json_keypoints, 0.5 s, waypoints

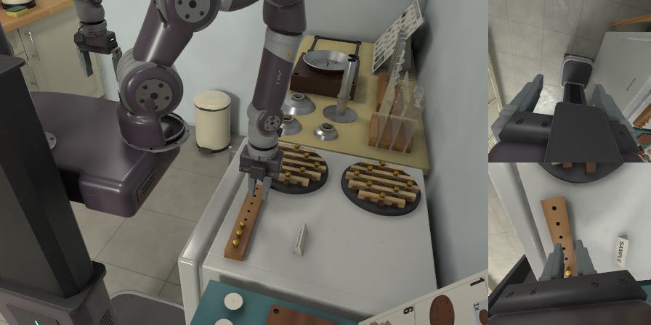R 193 -377 79, 0 0 -100, 1 -100 0, 24. L 387 147 231, 0 0 -100, 0 -100 0, 94. Base. Camera -475 -504 704, 76 19 -62, 27 -96 3
{"right": {"points": [192.5, -377.4, 199.1, 192.7, -355.0, 79.2, 193.3, -398.8, 79.0]}, "left": {"points": [387.4, 147.5, 350.9, 387.1, 90.4, 231.0, 387.2, 204.4, 230.9]}, "base": [0.0, 0.0, 0.000]}

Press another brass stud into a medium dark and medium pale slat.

{"right": {"points": [112.4, -360.2, 190.4, 111.6, -337.8, 70.5, 112.2, -381.6, 70.3]}, "left": {"points": [386.4, 147.1, 351.4, 386.4, 90.0, 231.5, 386.4, 204.0, 231.4]}, "base": [0.0, -0.1, 0.000]}
